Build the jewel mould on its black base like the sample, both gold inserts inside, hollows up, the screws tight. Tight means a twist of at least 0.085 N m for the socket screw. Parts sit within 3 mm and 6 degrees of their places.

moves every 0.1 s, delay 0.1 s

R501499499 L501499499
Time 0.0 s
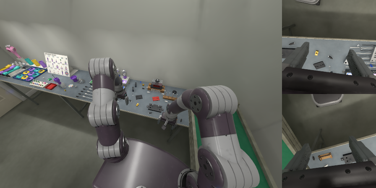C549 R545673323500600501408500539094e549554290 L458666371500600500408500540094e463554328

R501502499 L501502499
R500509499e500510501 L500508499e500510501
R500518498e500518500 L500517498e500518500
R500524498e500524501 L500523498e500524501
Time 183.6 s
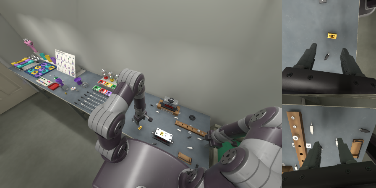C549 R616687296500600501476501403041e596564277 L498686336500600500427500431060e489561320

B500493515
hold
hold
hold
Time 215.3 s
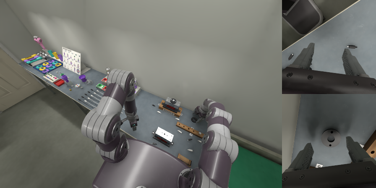C549 R629706355500600501503501400081e598610306 L484687328500600500471500596070e481560318

Le506499518
Le506499518
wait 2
R500503498500500500488
R500508496
R500515496
R500519497
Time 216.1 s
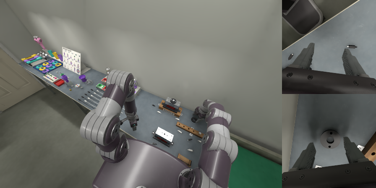C549 R629709354500600501503501400069e598611306 L484687328500600500471500596070e480560317

R500517498
R500511499
R500504500
R499501499
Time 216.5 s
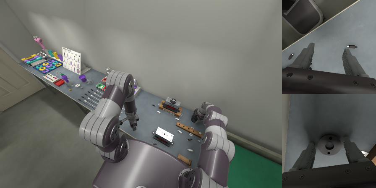C549 R629716354499600501503501400069e598619305 L484687328500600500471500596070e480560316

hold
hold
R499499499500500500460
R499499499500500500460
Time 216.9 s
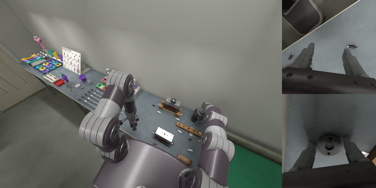C549 R629716354500600501503501400058e598619305 L484687328500600500471500596070e480560316

R499499499500500500460
R500498500500500500490
R500498500500500500490
R499499499501500500490
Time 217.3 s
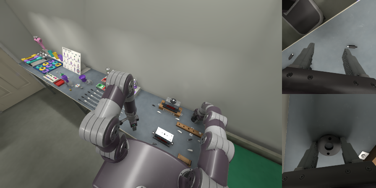C549 R629716354499600500503500400055e598619305 L484687328500600500471500596070e480560316

hold
hold
hold
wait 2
R499489499
